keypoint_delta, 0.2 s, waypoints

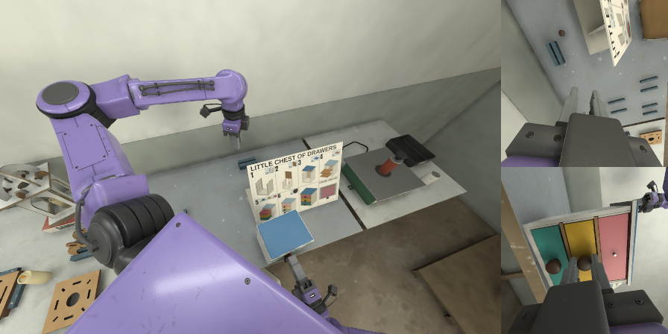R 149 685 76, -38 0 93, -2 -100 -1, 24. L -51 446 428, 0 100 1, -21 1 -98, 24. Base. Camera 772, 0 81 58, 100 0 0

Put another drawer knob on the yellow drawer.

R500501500481484492519516508 L500500500 B500500500
